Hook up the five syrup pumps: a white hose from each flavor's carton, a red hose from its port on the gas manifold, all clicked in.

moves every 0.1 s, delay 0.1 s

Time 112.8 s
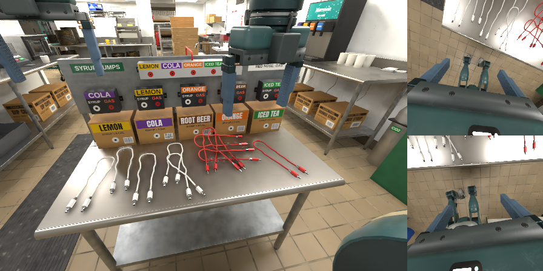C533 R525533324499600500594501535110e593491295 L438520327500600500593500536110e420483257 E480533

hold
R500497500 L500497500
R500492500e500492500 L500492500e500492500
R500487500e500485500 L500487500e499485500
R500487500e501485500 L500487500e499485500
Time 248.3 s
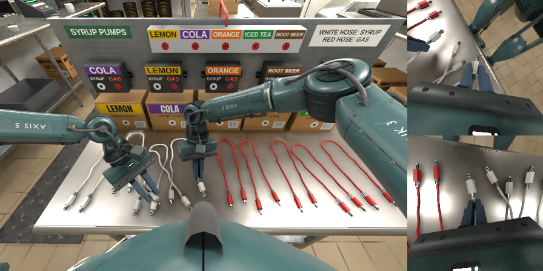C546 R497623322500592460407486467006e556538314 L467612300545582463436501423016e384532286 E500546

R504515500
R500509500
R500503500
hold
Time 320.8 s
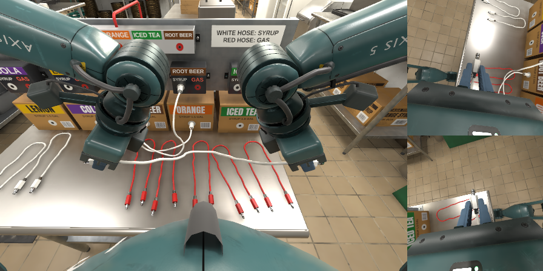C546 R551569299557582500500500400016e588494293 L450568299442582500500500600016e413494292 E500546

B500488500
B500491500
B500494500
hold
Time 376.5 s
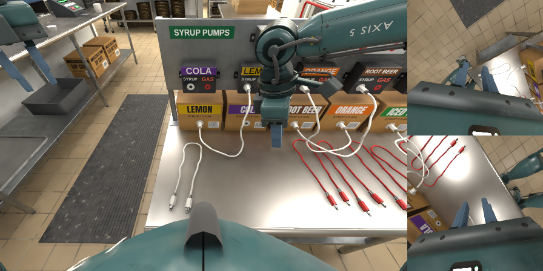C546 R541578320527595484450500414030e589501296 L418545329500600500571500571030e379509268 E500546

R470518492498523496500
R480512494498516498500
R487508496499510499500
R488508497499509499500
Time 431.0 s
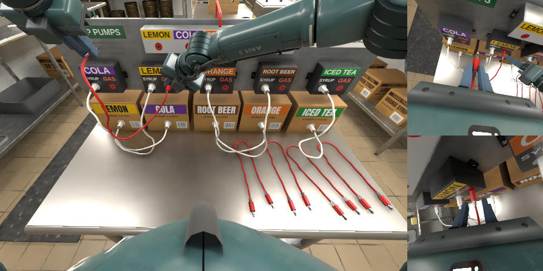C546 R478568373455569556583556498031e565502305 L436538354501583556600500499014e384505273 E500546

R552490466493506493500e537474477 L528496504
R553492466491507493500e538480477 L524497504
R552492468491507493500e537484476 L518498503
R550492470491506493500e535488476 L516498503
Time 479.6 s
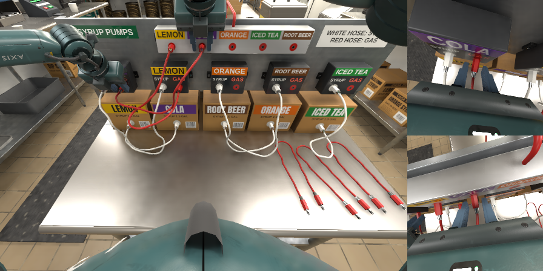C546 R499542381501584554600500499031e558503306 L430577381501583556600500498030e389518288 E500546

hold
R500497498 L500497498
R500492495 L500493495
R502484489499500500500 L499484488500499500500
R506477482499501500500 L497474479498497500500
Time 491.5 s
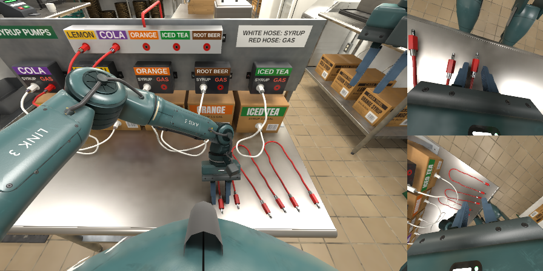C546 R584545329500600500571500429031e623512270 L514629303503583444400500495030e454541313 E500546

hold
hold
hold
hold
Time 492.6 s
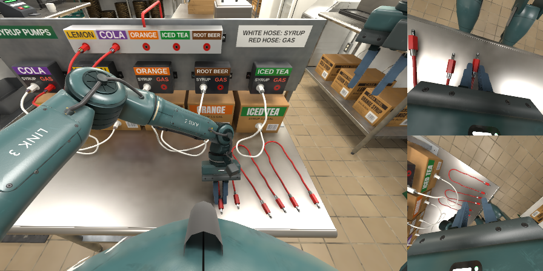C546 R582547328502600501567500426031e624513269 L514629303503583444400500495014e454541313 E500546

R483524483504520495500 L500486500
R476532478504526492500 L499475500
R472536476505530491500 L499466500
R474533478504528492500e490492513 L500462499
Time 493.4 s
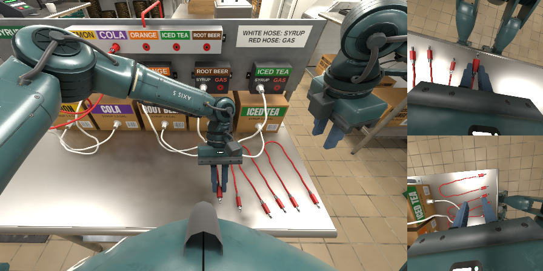C546 R565569313523597502510500401031e619510276 L508607303501583444400500499014e445525313 E500546

R489512494500510497500 L456498497499508500500e471489497
R483519492500516495500 L450500497499509501500
R477525489500522493500 L449500497500510501500
R475527489499523492500e465494533 L449500497500510500500
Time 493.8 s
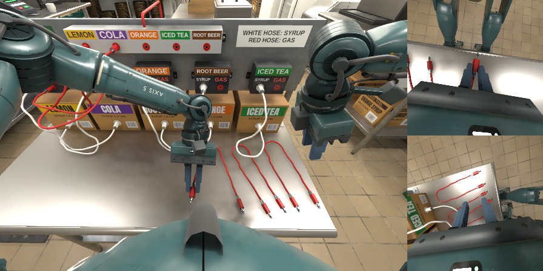C546 R558577310530595496487500401031e610508285 L488606301493583444401500512014e431521311 E500546

R477523491499520493500 L450500497500510500500
R483516495499514496500 L453500497500509501500
R489510497499509498500 L458500497500508501500e467503490
R490510497499509498500 L470500498500506501500e473507492
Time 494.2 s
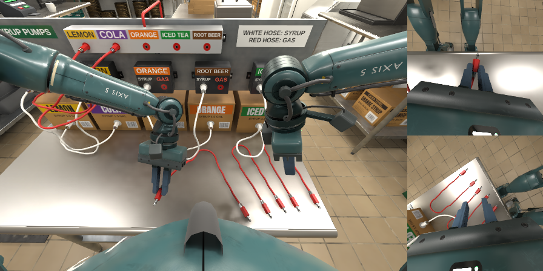C546 R550585307535593487464500407031e599508295 L468606300486583446403500525014e417519307 E500546

R486514497499512497500 L480500499500504500500e486504495
R478521496497519495500 L491500500
R469528495496525493500
R461534496494529492500
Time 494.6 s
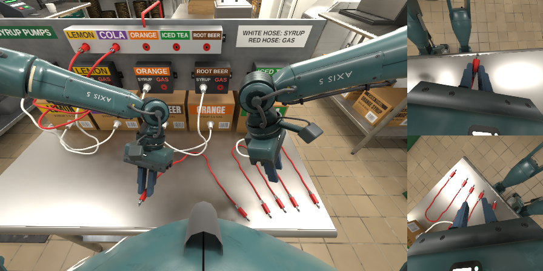C546 R541594305537589473440500420031e587513304 L462606300484583446404500529014e412520305 E500546

R459537497493531493500
R466538498494526495500
R477535499496518497500
R488527500498510499500
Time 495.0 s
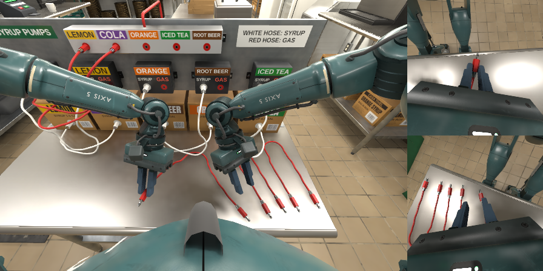C546 R526609304530582452415500448031e573527312 L463606300484583446404500529014e413520305 E500546

R495519500e492511503
R499509500
hold
hold
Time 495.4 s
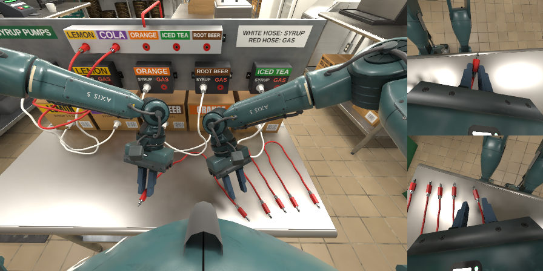C546 R525615304528582450413500451031e571530312 L463606300484583446404500529014e413520305 E500546

hold
R502504498500499500500
R503509495501497500500
R505517491502495501500
R506522488502494501500
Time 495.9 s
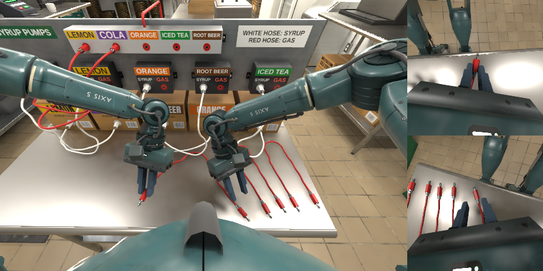C546 R526617303529583452415500448031e571531313 L463606300484583446404500529014e413520305 E500546

R506523489501495501500
R504521492501496501500
R502517496
R501512498
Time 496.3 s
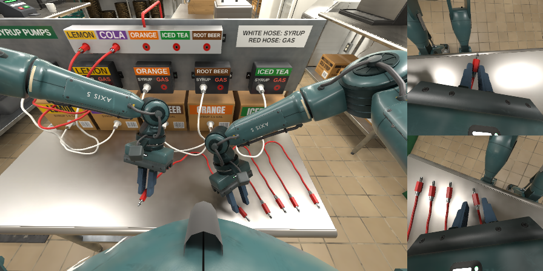C546 R528627298532584455418500442031e570536313 L463606300484583446404500529014e413520305 E500546

R501507500
hold
hold
R500500500500500500470
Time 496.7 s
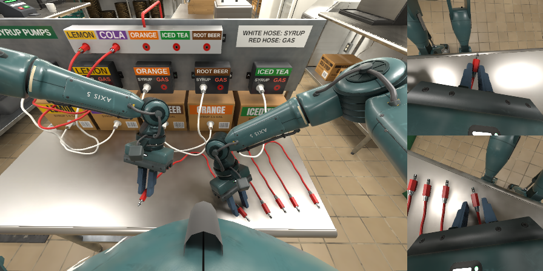C546 R528629298531584456418500442031e570537313 L463606300484583446404500529014e413520305 E500546

hold
hold
hold
hold
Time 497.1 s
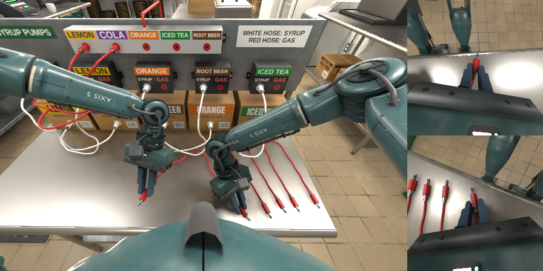C546 R528629298531584456418500442013e570537313 L463606300484583446404500529014e413520305 E500546

hold
hold
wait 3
R500499500 L499500500500501500500
R504493500500499500500 L498500499500502500500
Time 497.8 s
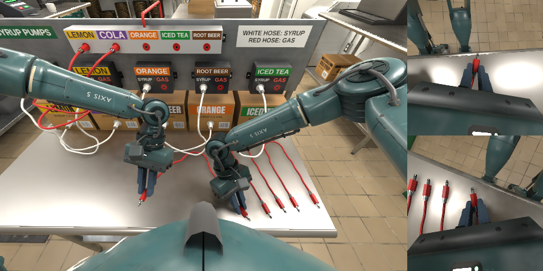C546 R528629298531584456418500442013e570537313 L462606300484583447404500529014e413520305 E500546

R508485500500498500500 L496499499500503500500
R514472500500495500500 L493496499500506500500
R519459500500492500500 L491491498500510501500
R520452500500489500500 L490483497500515501500
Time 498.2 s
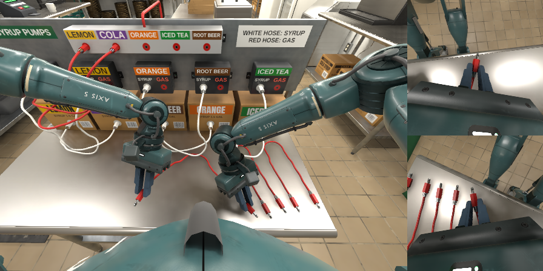C546 R534617298534584458423500436013e576528311 L460604299479583448408500538014e412519304 E500546

R519449499499486499500e515462488 L491474498500519500500
R516448499499483499500e510463487 L492464499500523500500
R513446500499481499500e510463485 L493455500500526500500
R512447501499481499500 L495452500499526501500
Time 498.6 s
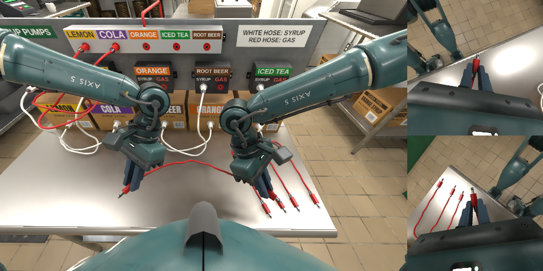C546 R541594298544584468441500419013e582512305 L456589299463583459425500567014e412509301 E500546

R511446501499480499500 L495452500499527501500
R511446500499480499500 L494452500500527501500
R511446500500480499500e510471478 L494452500500526500500e499472482
R511447501500480499500e507462471 L495452500499526500500e502463475
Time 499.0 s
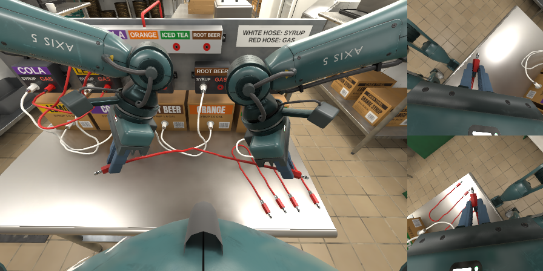C546 R546571298552584483468500405013e587499296 L454568299449583477458500591014e412498294 E500546

R511448501499481499500e503456463 L495453500500526501500e505458467
R510453500499483499500e502461461 L496458499500524501500e504462464
R507461500500486499500e504474468 L496465499499520500500e499475471
R505473500500490499500e504485479 L497476501499514500500e496488483
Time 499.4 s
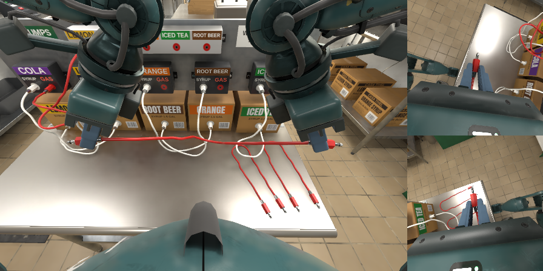C546 R550552299555583495491500400013e589485284 L452551299444583494489500599014e414485284 E500546

R503484501500494500500e503491486 L498485501500508500500
R502493501500497500500e501496493 L500494501500504500500
Re500499498 L500498500
hold
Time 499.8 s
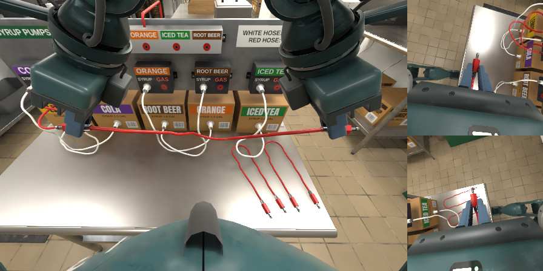C546 R551546299556583500500500400013e590481277 L451546299444583500501500600014e412481278 E500546

hold
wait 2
B500502500
B500507500
B500515500
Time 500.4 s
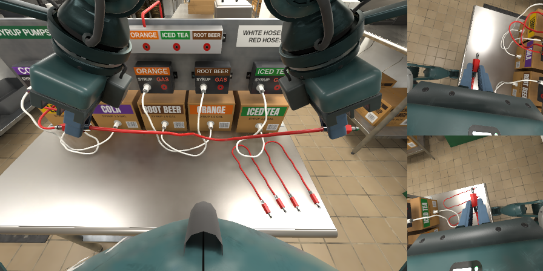C546 R551546299556583500500500400013e590481277 L451546299444583500501500600014e412481278 E500546

B500522500
B501527500
R499500500 B501530500
B500532500
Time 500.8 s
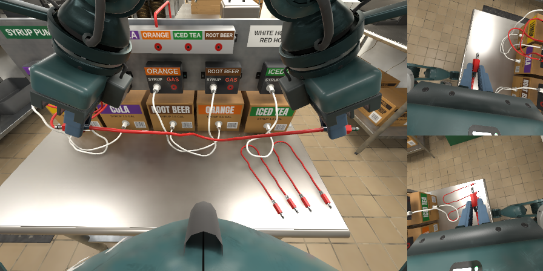C546 R551546299556583500500500400013e590481277 L451546299444583500501500600014e412481278 E500546

B500532500
B500529500
B500524500
B500519500
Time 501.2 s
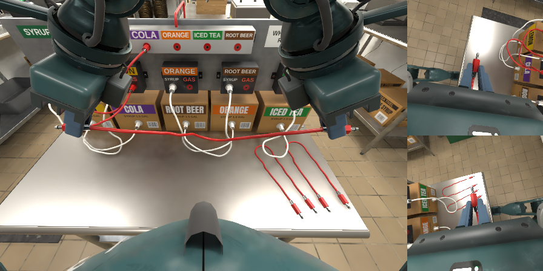C546 R551546299556583500500500400013e590481277 L451546299444583500501500600014e412481278 E500546

B501512500
B501505500
hold
hold
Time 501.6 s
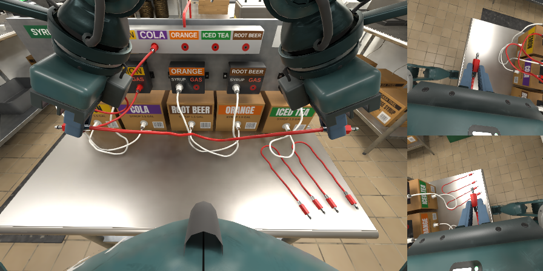C546 R551546299556583500500500400013e590481277 L451546299444583500501500600014e412481278 E500546

hold
hold
R495501505500496500500 L498498504500504500500e499499497
R489502511500492500500 L496495509500508500500e497497493
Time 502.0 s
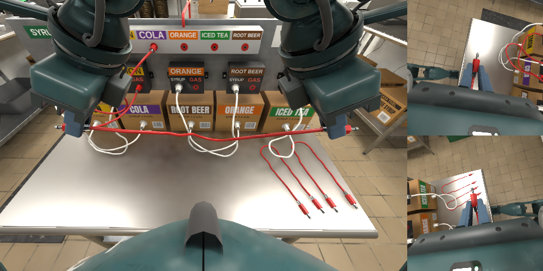C546 R550546299556583501502500400013e589481278 L451545300444583502503500600014e412481278 E500546

R479503521500485500500 L492491517500515499500e492497489
R470504530500477500500e474497512 L489487525500522499500e484503490
R461506538500471500500e468496511 L486483532500529499500e475510492
R457506543500468500500e470501515 L484482536500532499500e470516493
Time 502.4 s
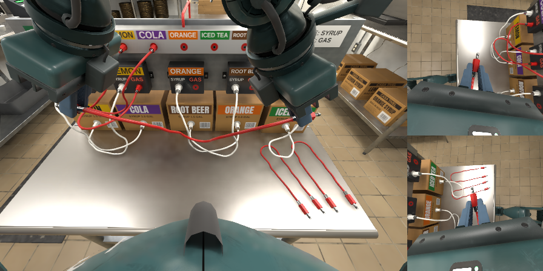C546 R538548312553583519533500406013e578480283 L447540310449584518534500594014e405483274 E500546

R454507545500466501500e475508519 L483481538500534499500e469519492
R454507545500465501500e479512519 L484481538499535500500e470520491
R454507545500465500500 L485481537499534500500e473521491
R454508546500465500500e486521522 L486482537500534500500e475522492
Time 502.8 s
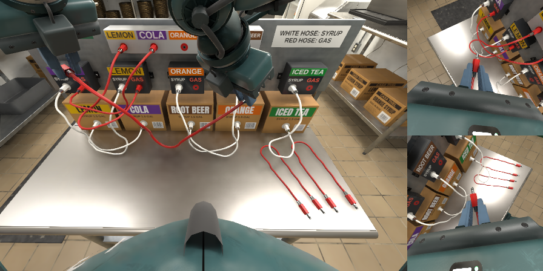C546 R518551331537583542575500434013e568485291 L440532327466585540576500565014e392491270 E500546

R457512547500467501500 L488489536500532500500e479521495
R461517548500469501500 L491496533499530500500
R466521548500473501500 L496505530499527500500
R471526547500476501500 L500513527500524501500
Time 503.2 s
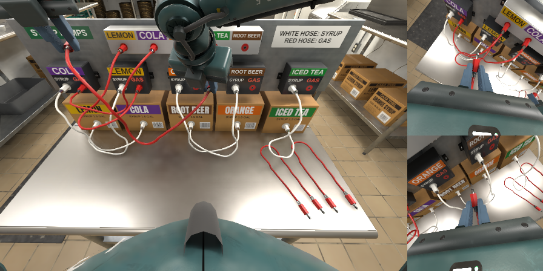C546 R501558351515583553596500474013e563496301 L436530341487586550597500526014e385500269 E500546

R478529545500480500500 L504521523500520501500
R484529540501484500500 L506525518500516500500
R490523529501489501500 L506520512500510500500
R495515518500494501500 L504514506500506500500
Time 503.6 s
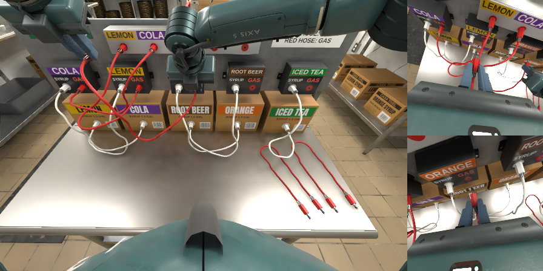C546 R494569368502583556600500498013e560507307 L438539349499586552600500502014e383506272 E500546

R499507509 L503506502
L501502500
L500500500
hold
hold
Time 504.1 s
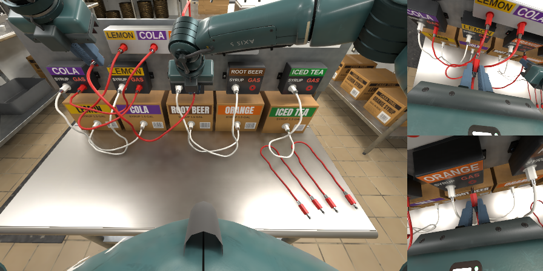C546 R493571370500583556600500499013e559509308 L438541350500586552600500500014e383507273 E500546

R500503502
R500506504
R500510507
R500511510501499500500
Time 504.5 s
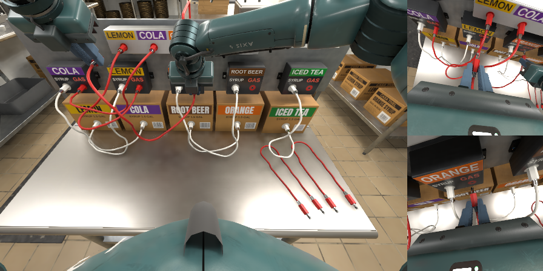C546 R493573372500583556600500499013e559510309 L438541350500586552600500500014e383507273 E500546

R500508510
R501505509
R501502507
R501501507
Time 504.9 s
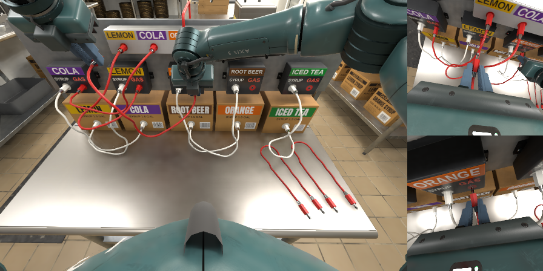C546 R494576376500583556600500500013e558514310 L438541350500586552600500500014e383507273 E500546

R500500507
R500500508
R500500508
hold
